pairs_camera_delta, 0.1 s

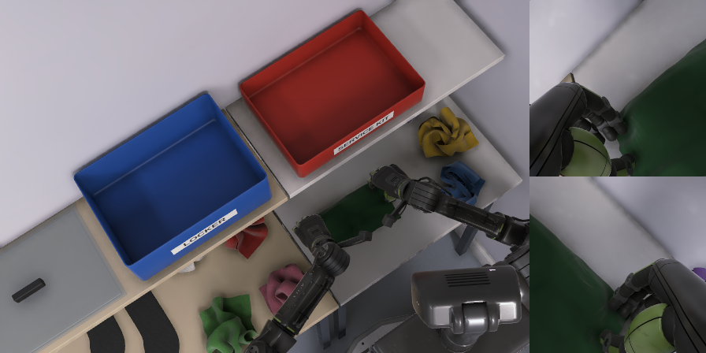R 314 42 2018, 2 29 96, -66 -72 23, 23, tips 15 28 124, 21 66 125, 4 66 125, -12 67 122, -28 68 109. L 140 156 1990, 5 29 96, 44 86 -28, 22, tips 15 -28 124, 21 -65 125, 4 -66 126, -12 -66 122, -28 -69 109. Base. Camera 1932, -10 -37 -92

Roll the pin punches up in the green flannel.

R: position x=-1 y=+0 z=+2 grip=+1 thumb thumb_x=+0 thumb_y=+0 thumb_z=+0 index index_x=+0 index_y=+0 index_z=+0 middle middle_x=+0 middle_y=+0 middle_z=+0 ring ring_x=+0 ring_y=+1 ring_z=+0 little little_x=+0 little_y=+0 little_z=+0 | L: position x=+0 y=+1 z=+2 thumb thumb_x=+0 thumb_y=+0 thumb_z=+0 index index_x=+0 index_y=+0 index_z=+0 middle middle_x=+0 middle_y=+0 middle_z=+0 ring ring_x=+0 ring_y=-1 ring_z=+0 little little_x=+0 little_y=+0 little_z=+0 | base forward=+0 left=+0 turn_left=+0.0
